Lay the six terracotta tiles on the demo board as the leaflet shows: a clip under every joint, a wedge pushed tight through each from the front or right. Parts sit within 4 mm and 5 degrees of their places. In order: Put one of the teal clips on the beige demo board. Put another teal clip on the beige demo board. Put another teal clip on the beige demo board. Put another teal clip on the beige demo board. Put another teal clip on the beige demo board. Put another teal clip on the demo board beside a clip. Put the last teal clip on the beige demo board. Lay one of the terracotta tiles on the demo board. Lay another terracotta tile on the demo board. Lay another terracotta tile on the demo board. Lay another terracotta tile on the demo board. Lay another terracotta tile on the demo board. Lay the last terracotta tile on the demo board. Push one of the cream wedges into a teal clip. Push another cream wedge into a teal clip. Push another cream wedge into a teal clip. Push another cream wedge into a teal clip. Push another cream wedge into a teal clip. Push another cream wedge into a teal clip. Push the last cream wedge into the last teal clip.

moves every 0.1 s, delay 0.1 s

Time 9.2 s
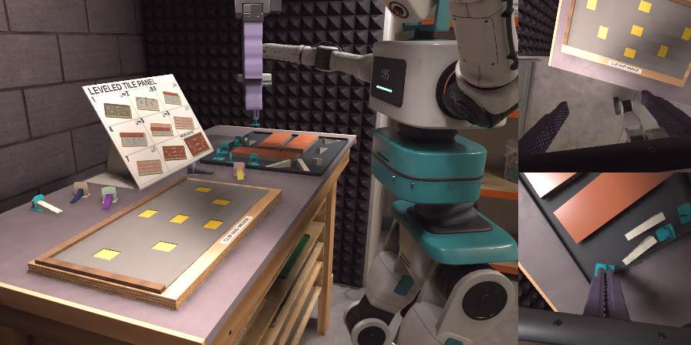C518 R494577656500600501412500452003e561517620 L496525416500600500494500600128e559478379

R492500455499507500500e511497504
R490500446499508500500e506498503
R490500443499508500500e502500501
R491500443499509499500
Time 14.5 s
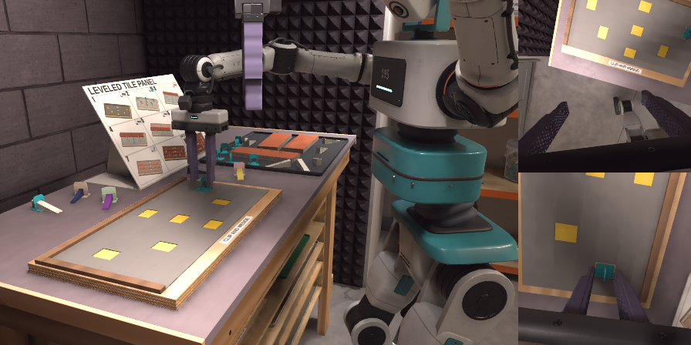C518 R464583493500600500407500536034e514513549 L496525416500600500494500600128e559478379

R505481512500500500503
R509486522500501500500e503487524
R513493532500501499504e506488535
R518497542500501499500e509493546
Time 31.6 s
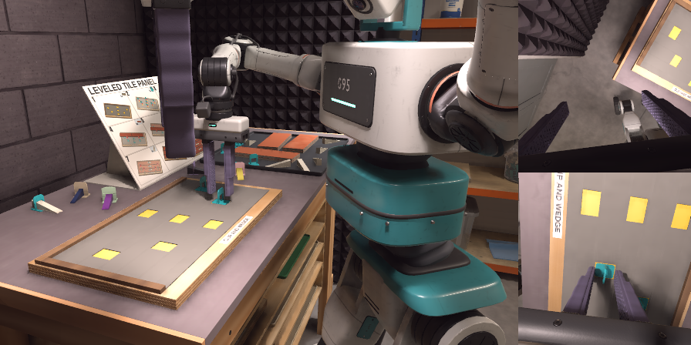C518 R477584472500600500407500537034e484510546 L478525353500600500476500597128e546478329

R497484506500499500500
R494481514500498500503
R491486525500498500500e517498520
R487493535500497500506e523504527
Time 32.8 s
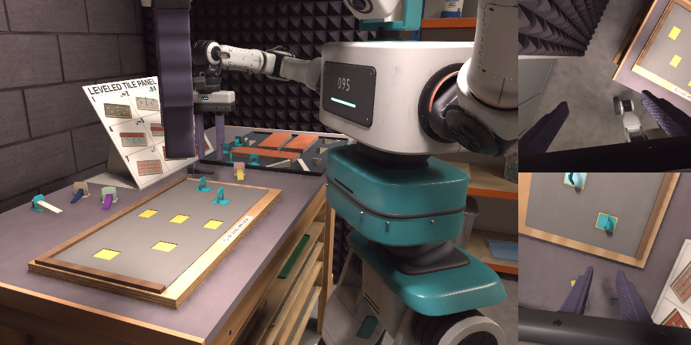C518 R467576522500600499402500521040e522522575 L478525353500600500476500597128e546478329

R507500555501495500500
R510500555502495501500
R512500553502495500500e531516504
R514501549501495500500e529516502
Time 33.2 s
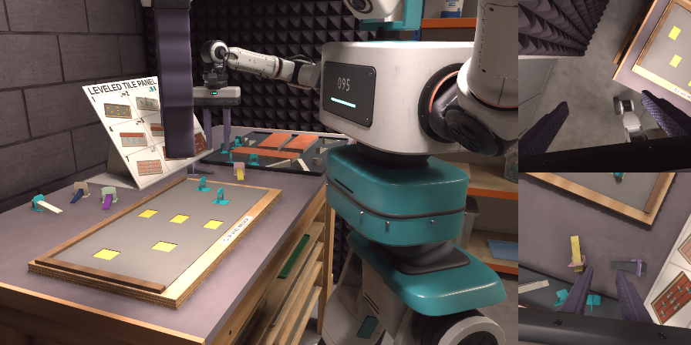C518 R470576543500600499401500514040e535527578 L478525353500600500476500597128e546478329

R513504540501496500500e525508501
R510506530e520499501
R506506518501499500500e514494501
R503505508
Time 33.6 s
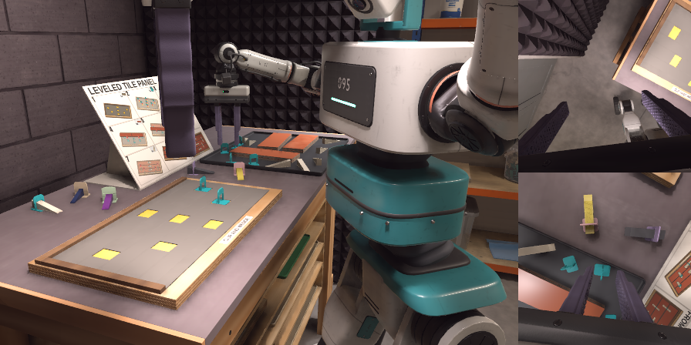C518 R476578562500600499400500509040e547531579 L478525353500600500476500597128e546478329

R501503503
hold
hold
hold
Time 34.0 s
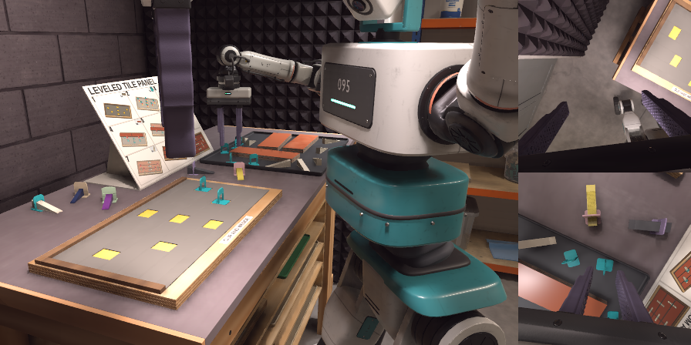C518 R477579564500600500400500508040e548530579 L478525353500600500476500597128e546478329

R499502499500500500484
R499505499
R500510500
R500514500500501500500
R500515500
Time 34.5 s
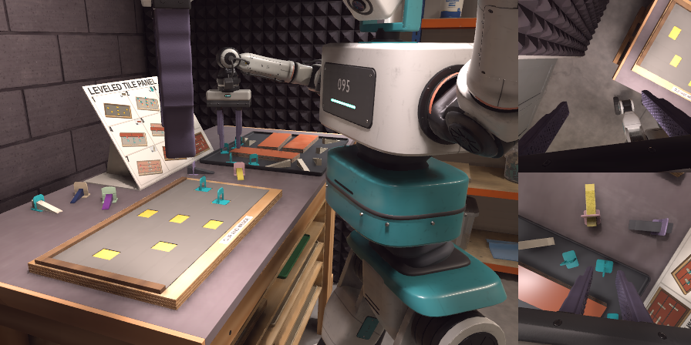C518 R477583564500600500400500508025e549530579 L478525353500600500476500597128e546478329

R500514500
R500511500
R500507500
hold
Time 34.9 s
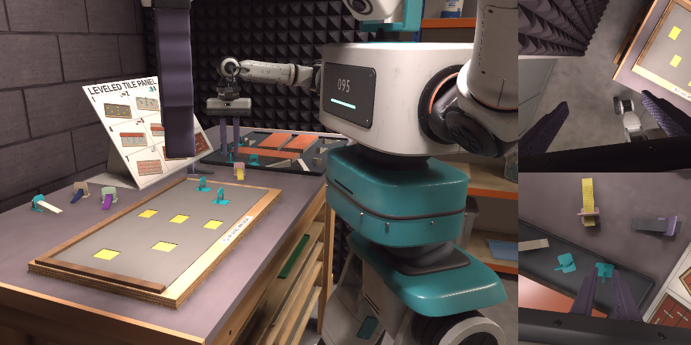C518 R477588564500600500400500509024e549530579 L478525353500600500476500597128e546478329

hold
R500500500500500500476
hold
hold
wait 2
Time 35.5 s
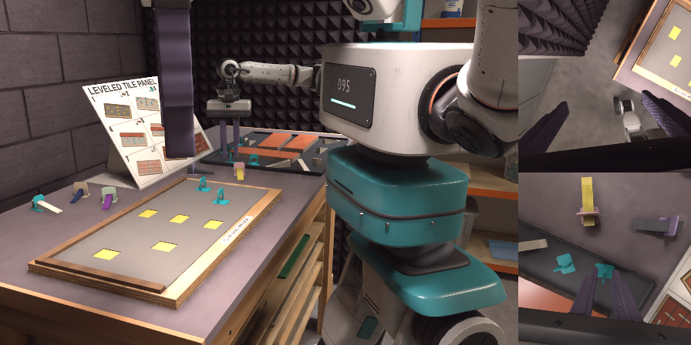C518 R477589564500600500400500509018e550530579 L478525353500600500476500597128e546478329

hold
R500499500
R500496500
R500491500
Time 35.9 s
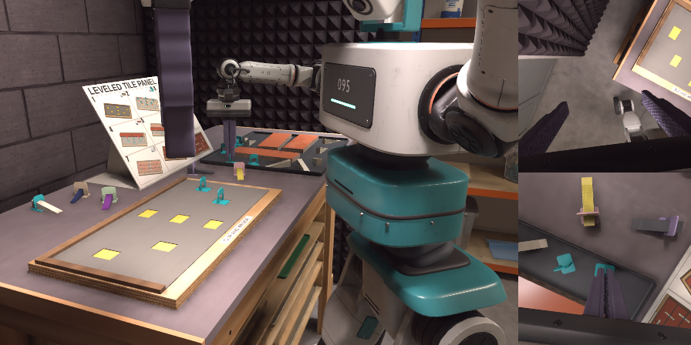C518 R477588564500600500400500509003e549530579 L478525353500600500476500597128e546478329

R500483500
R500477500
R500474500
R500475500
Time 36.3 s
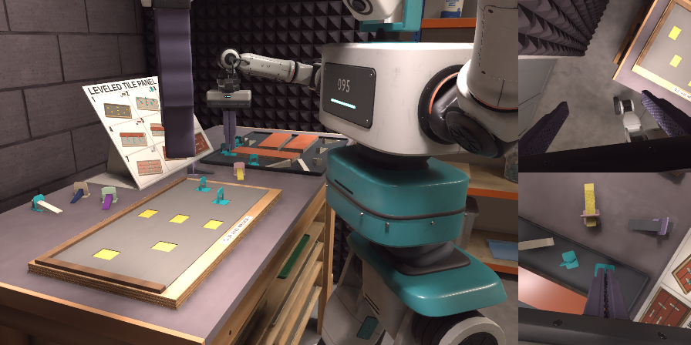C518 R477578564500600500400500509003e548529579 L478525353500600500476500597128e546478329

R500481500e494495500
R500489500e496494500
R500495500e498496500
Re499498500
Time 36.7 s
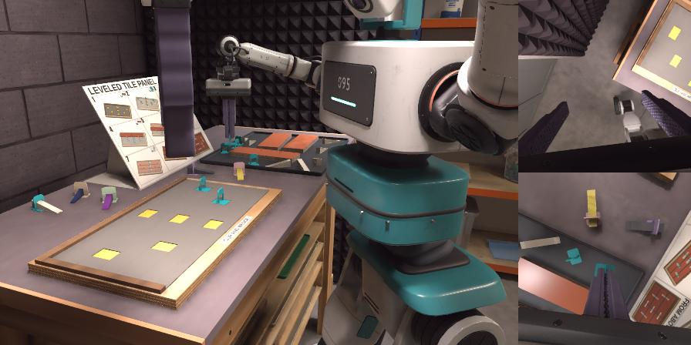C518 R477573564500600500400500509003e547528579 L478525353500600500476500597128e546478329

hold
hold
R499500495
R498500488
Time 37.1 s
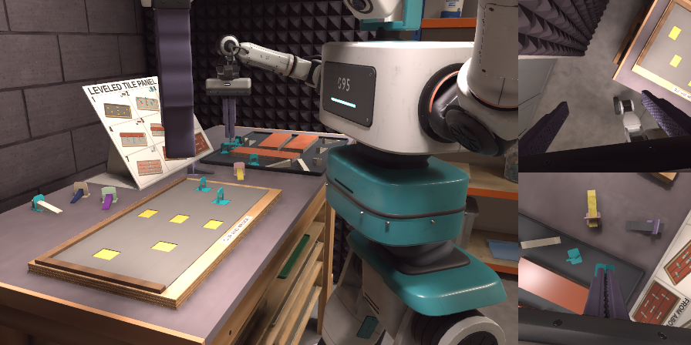C518 R477573563500600500400500509003e546527579 L478525353500600500476500597128e546478329

R497500477500501500500
R495500466500502500500
R494500456500503500500
R493500448499503500500
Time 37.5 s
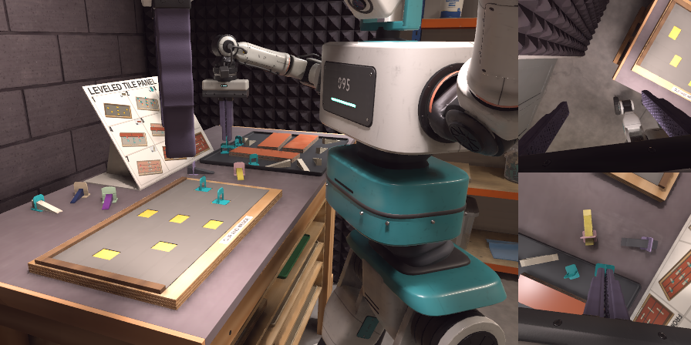C518 R474573548500600501401500512003e540525579 L478525353500600500476500597128e546478329

R492500444499503500500
R492500443499503500500
R493500443499503500500
R492500443499503500500
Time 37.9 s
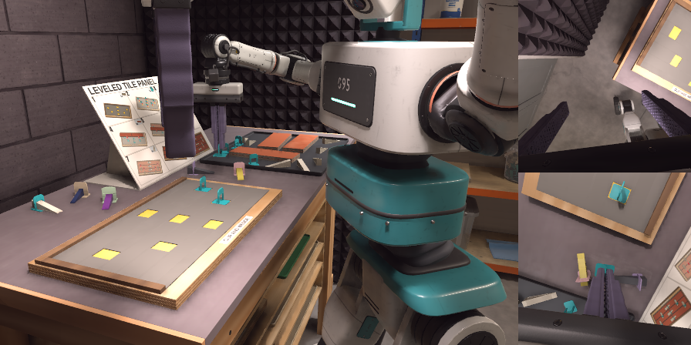C518 R471573523500600501401500516003e522522575 L478525353500600500476500597128e546478329

R492500443499504500500e453490478
R492500443499504500500
R492500444499503500500
R493501444499503500500
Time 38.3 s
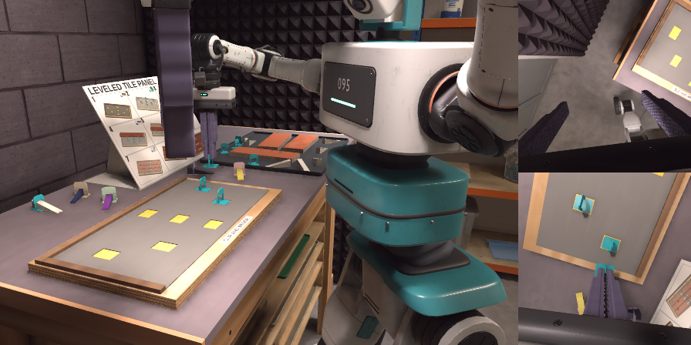C518 R467573498500600501402500522003e500518564 L478525353500600500476500597128e546478329

R492500443499503500500
R491500443499503501500
R492500443499503501500e466490454
R492500443499503501500
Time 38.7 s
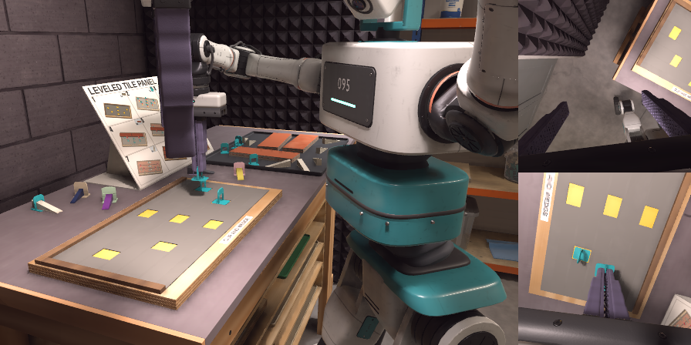C518 R464573475500600500403500526003e486516549 L478525353500600500476500597128e546478329

R491499444499504500500
R491500444499504500500
R491500443499503501500
R492500444500503501500
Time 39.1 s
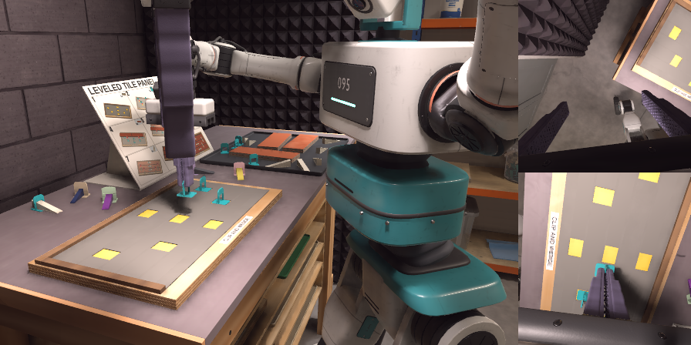C518 R460573447501600500405501532003e472513520 L478525353500600500476500597128e546478329

R492500446500503501500
R492501449499503501500
R492502457499502501500
R493505468499502501500
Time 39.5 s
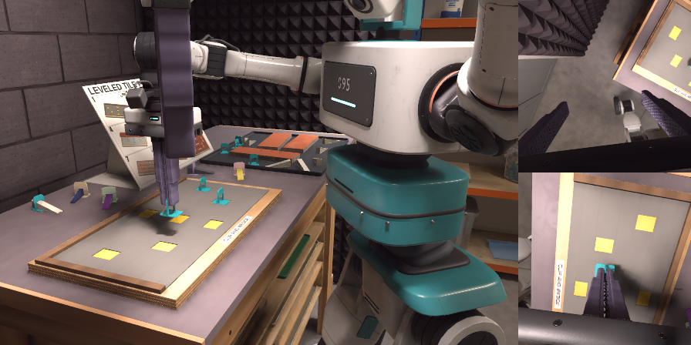C518 R457573424501600501407501536003e469512497 L478525353500600500476500597128e546478329

R495512480
R497517490
R499515496
R499510500
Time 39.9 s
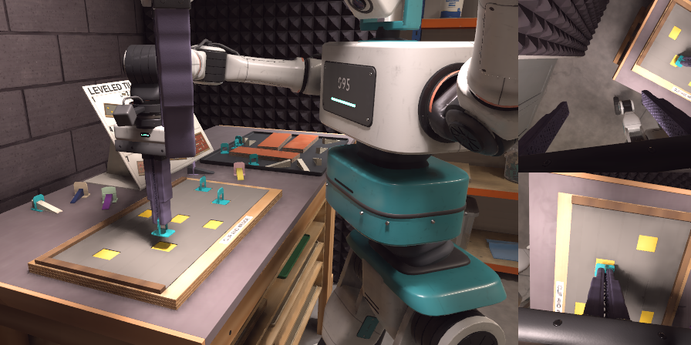C518 R456579418500600500407500537003e470515492 L478525353500600500476500597128e546478329

R499505501
hold
hold
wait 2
R501502500
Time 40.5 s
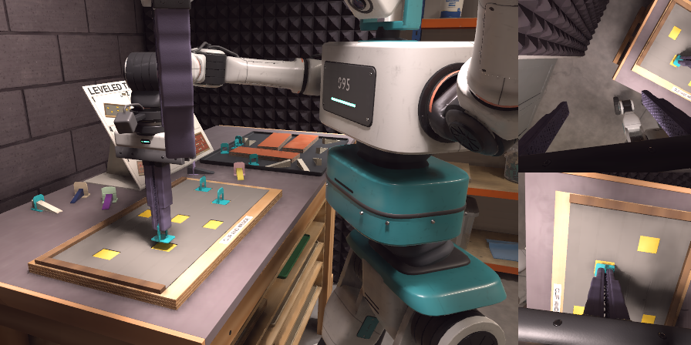C518 R456580418500600500407500537003e469516492 L478525353500600500476500597128e546478329

R501504499
R500507499
R500509500
R500508500
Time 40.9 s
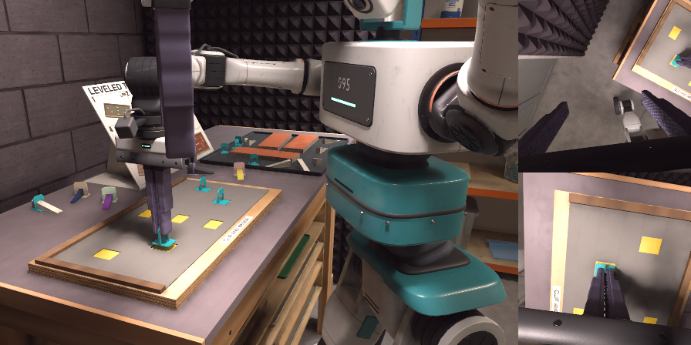C518 R456583418500600500407500537003e469517492 L478525353500600500476500597128e546478329

R500505500
hold
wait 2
R500500500500500500531
hold
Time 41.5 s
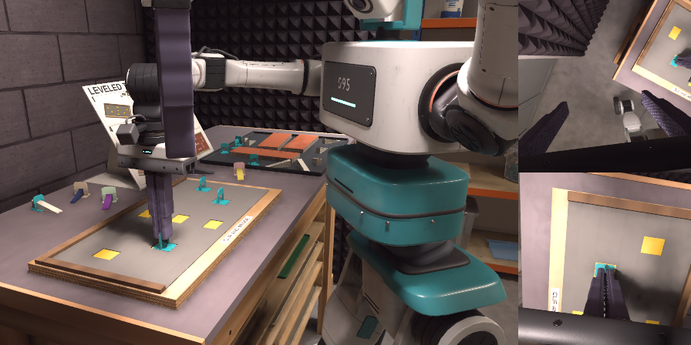C518 R456585418500600500407500537003e469518492 L478525353500600500476500597128e546478329

hold
hold
hold
hold
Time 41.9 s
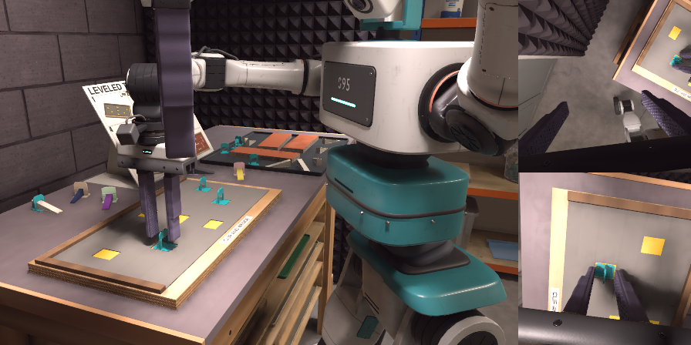C518 R456585418500600500407500537034e469518492 L478525353500600500476500597128e546478329

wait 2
R500495500
R500489501
R501483507
R502481516500500500504
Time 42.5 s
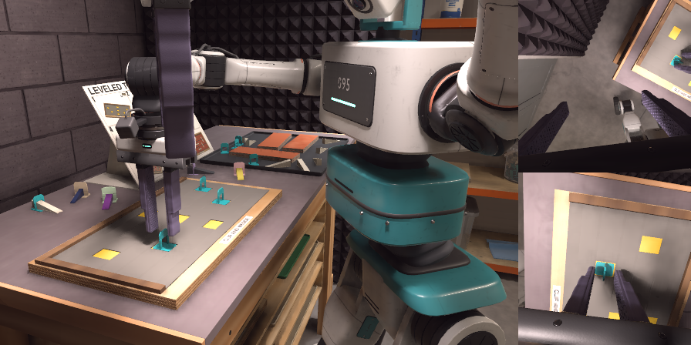C518 R456580419500600500407500537034e469516493 L478525353500600500476500597128e546478329

R503486529
R504493539500501500506
R505498550
R507500557e507498554
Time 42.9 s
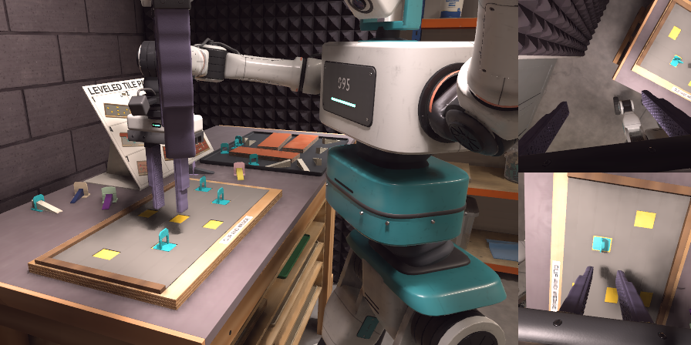C518 R458576436499600499407499538040e470514511 L478525353500600500476500597128e546478329

R507501560501501499500
R507501560
R507500560501501499500
R507500560
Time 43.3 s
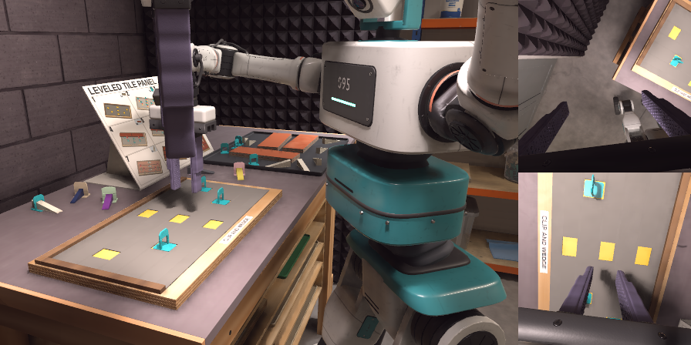C518 R461576463499600499408500539040e477515536 L478525353500600500476500597128e546478329

R507500560501501499500
R507500560
R507500560
R507501560501501499500
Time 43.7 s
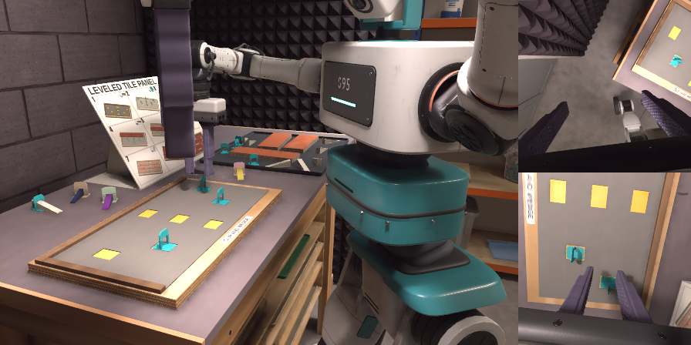C518 R464576489500600500408500540040e494518558 L478525353500600500476500597128e546478329

R507501560
R507500560501501500500
R506500560
R506500560501501500500
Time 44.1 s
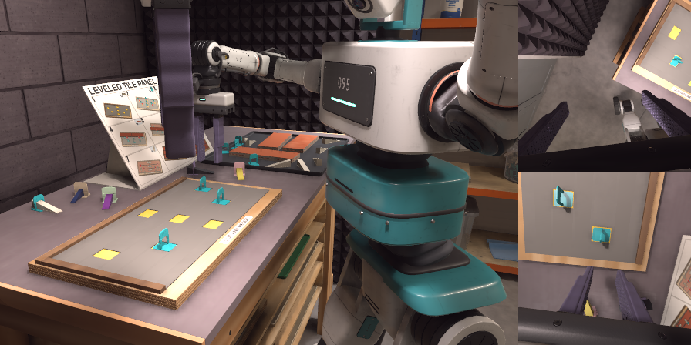C518 R467576513499600500409500541040e510521570 L478525353500600500476500597128e546478329

R507500560
R507500559500501499500
R506500559e537509507 Le501500500
R506500560501501500500
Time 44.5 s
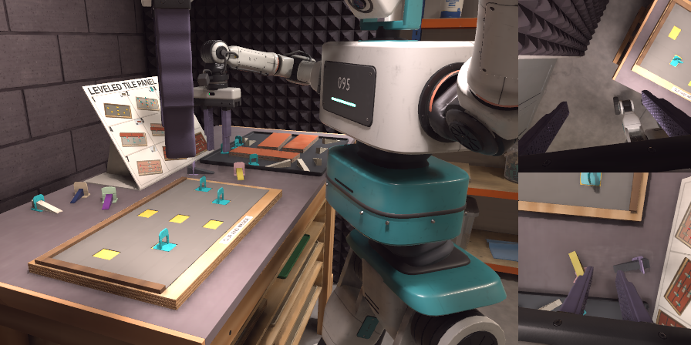C518 R471576543500600499409501542040e535525578 L478525353500600500476500597128e546478329

R506500559
R507500560502501500500
R507500560501501500500
R506500559501501500500e513503500
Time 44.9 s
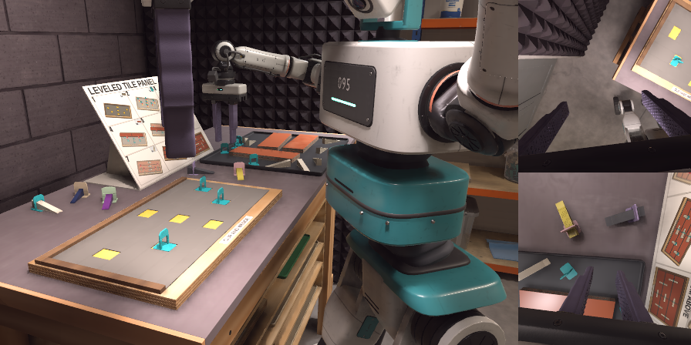C518 R474576570500600499410500544040e547526579 L478525353500600500476500597128e546478329

R506500559501501500500e507503500
R505500559501501500500e501501500
R505500558e496499500
R505500554502501500500e494498500
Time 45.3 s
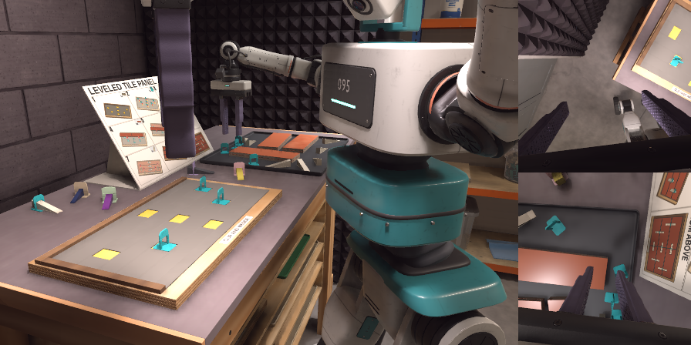C518 R477576596500600499411501545040e548527579 L478525353500600500476500597128e546478329

R504503544e493498500
R502506532
R500506519
R499506509
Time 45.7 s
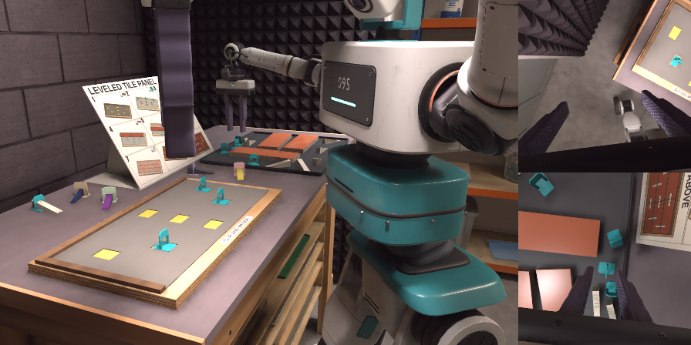C518 R479578610500600499411501546040e546526579 L478525353500600500476500597128e546478329

R499504504
R499501501
hold
hold
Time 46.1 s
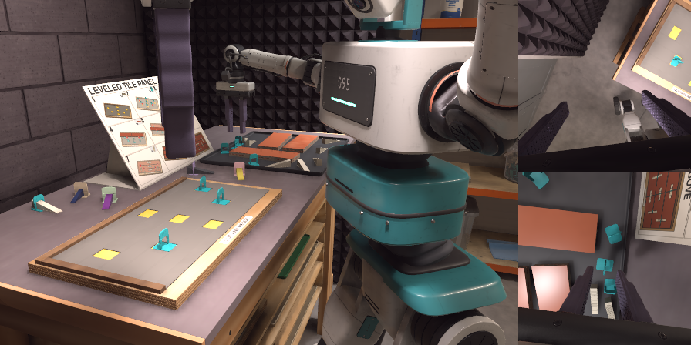C518 R479579612500600500411500545040e545526579 L478525353500600500476500597128e546478329

hold
R500502500500501500484
R500505499
R500510499
R500514500499500500500
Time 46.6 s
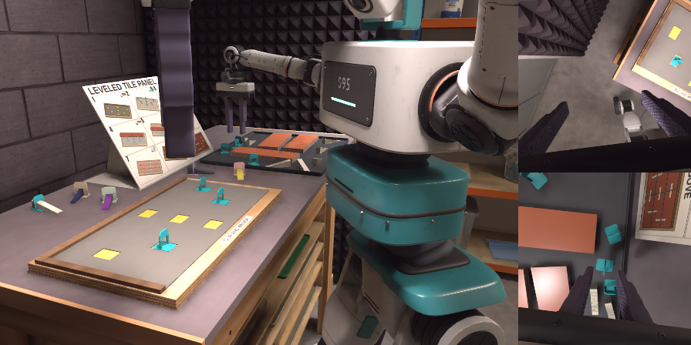C518 R479581612500600500411500546032e546526579 L478525353500600500476500597128e546478329

R499515500
R499514500
R500510500
R500506500
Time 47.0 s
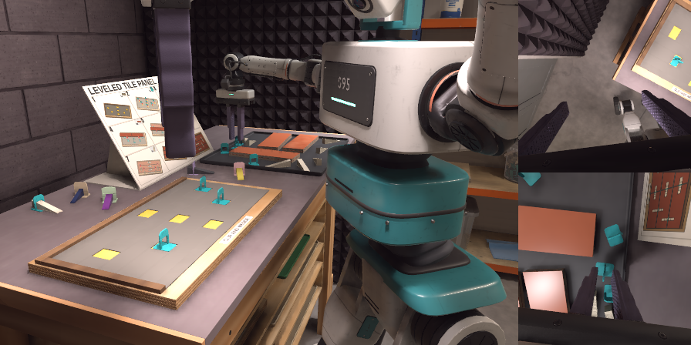C518 R479587612500600500411501546024e546526579 L478525353500600500476500597128e546478329

R500503500
hold
hold
R500500500500500500476
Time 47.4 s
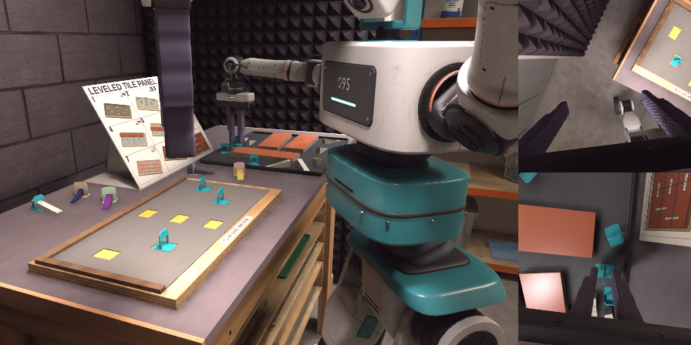C518 R479589612500600500411500546024e546526579 L478525353500600500476500597128e546478329

hold
hold
hold
hold
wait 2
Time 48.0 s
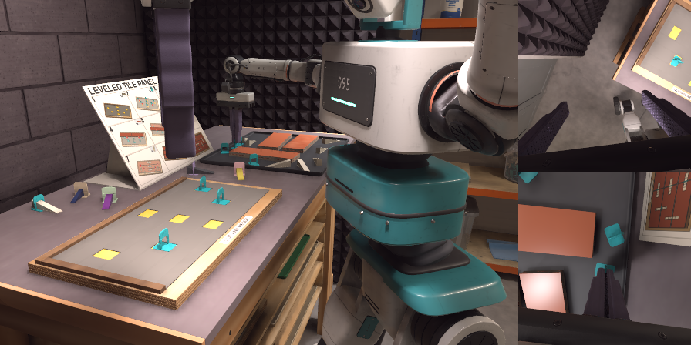C518 R479589612500600500411500546003e546526579 L478525353500600500476500597128e546478329

R500496500
R500491500
R500483499
R500476500
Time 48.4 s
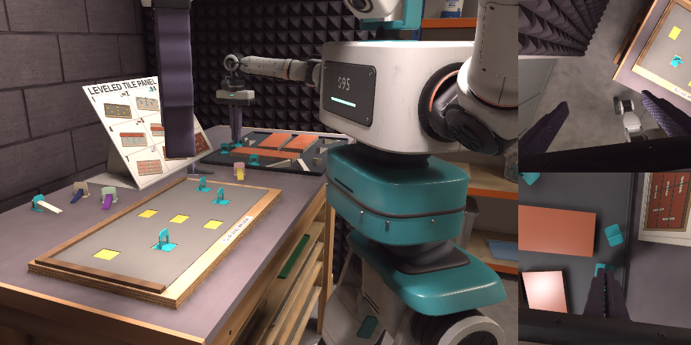C518 R479584612500600499411500546003e546526579 L478525353500600500476500597128e546478329

R500474500e494500500
R501475500e494501500
R500481500e497500499
R500489500e497498500
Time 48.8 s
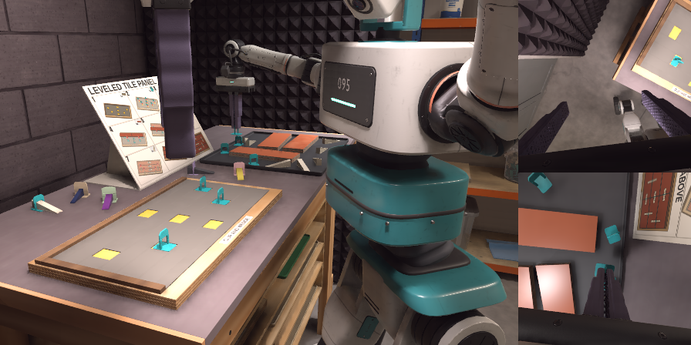C518 R479574612500600499411500546003e544526579 L478525353500600500476500597128e546478329

R500495500e497499500
hold
hold
hold
R498500495
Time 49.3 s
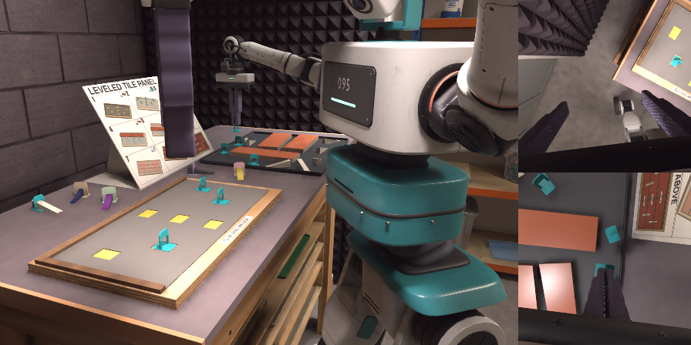C518 R479572611500600500411501546003e543525579 L478525353500600500476500597128e546478329

R497500487
R495500476
R492500466
R489500455500499500500
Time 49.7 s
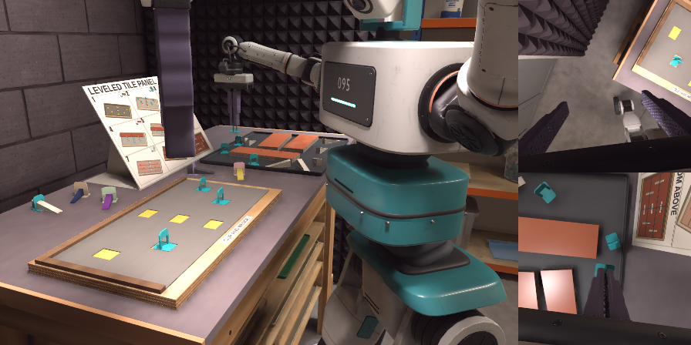C518 R477572604500600500411500546003e545526579 L478525353500600500476500597128e546478329

R488500446e499504499
R488500443499499500500
R487500442
R487501442498499500500
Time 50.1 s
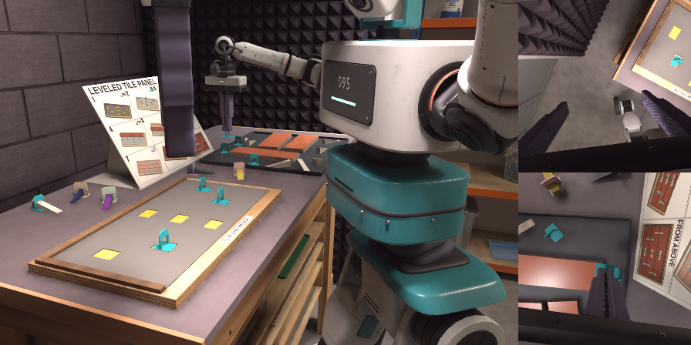C518 R472572580500600501411499545003e543526579 L478525353500600500476500597128e546478329

R486500441
R486500441499499500500
R486500442
R486500442499499500500
